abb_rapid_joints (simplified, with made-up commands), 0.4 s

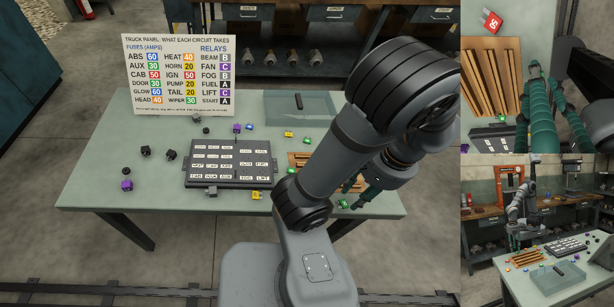R joints -8 76 3 134 -14 51 -35, 305 -193 45, 0 0 -100, -72 -69 0, 46. Torso joints 621. Base. Head 2 54. Camera 14 171 646, 59 2 -81, 3 -100 0
MoveAbsJ [-8.4,75.7,2.6,133.6,-13.6,51.3,-34.7], v10, fine, tool0;
g_MoveTo 45.6;
Set_torso [621.3];
Set_base [0.0,0.0,0.0];
Set_head [1.7,53.7];

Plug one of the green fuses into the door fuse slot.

MoveAbsJ [-8.7,75.9,3.3,134.4,-13.0,49.1,-34.1], v20, fine, tool0;
Set_base [0.0,0.2,0.0];
Set_head [1.6,53.7];
